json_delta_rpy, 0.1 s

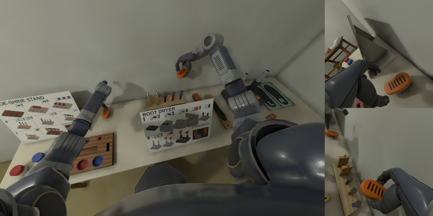R 632 -270 302, -1 0 -100, 81 59 0, 41, tips 15 18 124, 24 75 126, 7 74 126, -10 43 56, -22 42 51. L 600 312 106, 0 0 -100, -11 -99 0, 66, tips 15 -7 124, 24 -87 126, 6 -87 125, -10 -41 66, -21 -39 60. Base. Camera 104 -17 743, 54 -13 -83, -23 -97 0

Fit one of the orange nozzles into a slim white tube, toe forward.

{"right": {"grip": 0.28}, "left": {"position": {"x": 0.1, "y": -0.1, "z": -5.3}, "thumb": {"thumb_x": -0.1, "thumb_y": -2.2, "thumb_z": 0.0}, "index": {"index_x": 0.0, "index_y": 2.1, "index_z": 0.0}, "middle": {"middle_x": 0.0, "middle_y": 2.1, "middle_z": 0.0}}}
